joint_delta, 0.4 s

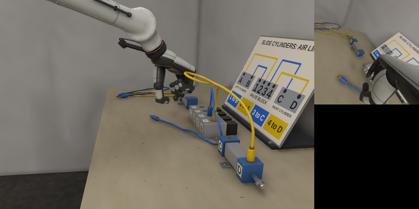R joints -15 37 73 4 37 -32, 803 245 78, 4 1 -100, 89 46 4, 9, tips 24 45 154, 25 90 157, 9 61 104, -14 57 94, -30 55 85. Torso joints 447. Base. Camera 533 -594 332, 24 93 -28, 97 -25 0

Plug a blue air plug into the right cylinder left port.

R561542505792585324501t500500500i500499500m500501500r500500499l500501499 B500500500
